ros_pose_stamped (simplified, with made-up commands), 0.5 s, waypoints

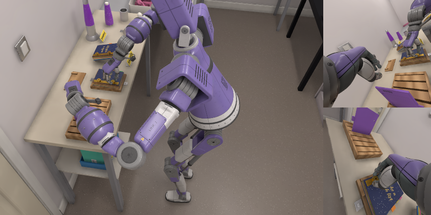R 439 -123 911, 0 0 -100, 77 64 0, 12, tips 14 32 124, 24 60 125, 6 58 126, -10 40 58. L 518 127 1056, 24 -39 -89, -47 75 -46, 13, tips 15 -33 124, 24 -61 125, 7 -61 125, -10 -40 66. Base. Camera 27 939 2012, 8 -64 -77, -99 -15 2
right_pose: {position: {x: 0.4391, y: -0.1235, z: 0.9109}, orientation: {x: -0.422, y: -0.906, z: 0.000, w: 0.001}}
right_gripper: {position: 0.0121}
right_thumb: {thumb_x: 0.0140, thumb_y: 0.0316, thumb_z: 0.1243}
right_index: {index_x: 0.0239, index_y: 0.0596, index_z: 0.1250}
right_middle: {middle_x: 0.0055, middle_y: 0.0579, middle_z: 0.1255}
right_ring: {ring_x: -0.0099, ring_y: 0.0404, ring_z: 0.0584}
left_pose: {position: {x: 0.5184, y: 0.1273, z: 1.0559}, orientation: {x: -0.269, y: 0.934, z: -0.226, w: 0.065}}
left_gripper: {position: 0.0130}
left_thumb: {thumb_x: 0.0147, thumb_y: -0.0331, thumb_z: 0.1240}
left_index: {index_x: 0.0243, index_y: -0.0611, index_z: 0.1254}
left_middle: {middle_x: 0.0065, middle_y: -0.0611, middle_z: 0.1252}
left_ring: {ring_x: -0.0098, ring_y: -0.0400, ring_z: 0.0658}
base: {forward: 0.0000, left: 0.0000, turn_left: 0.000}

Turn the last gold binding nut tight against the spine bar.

right_pose: {position: {x: 0.4399, y: -0.1225, z: 0.9109}, orientation: {x: -0.829, y: -0.559, z: -0.001, w: 0.001}}
right_gripper: {position: 0.0000}
right_thumb: {thumb_x: 0.0165, thumb_y: 0.0448, thumb_z: 0.1205}
right_index: {index_x: 0.0222, index_y: 0.0525, index_z: 0.1227}
right_middle: {middle_x: 0.0055, middle_y: 0.0512, middle_z: 0.1225}
right_ring: {ring_x: -0.0099, ring_y: 0.0413, ring_z: 0.0564}
left_pose: {position: {x: 0.5185, y: 0.1275, z: 1.0564}, orientation: {x: -0.269, y: 0.934, z: -0.226, w: 0.065}}
left_thumb: {thumb_x: 0.0148, thumb_y: -0.0334, thumb_z: 0.1240}
left_index: {index_x: 0.0243, index_y: -0.0612, index_z: 0.1254}
left_middle: {middle_x: 0.0065, middle_y: -0.0603, middle_z: 0.1252}
left_ring: {ring_x: -0.0098, ring_y: -0.0401, ring_z: 0.0656}
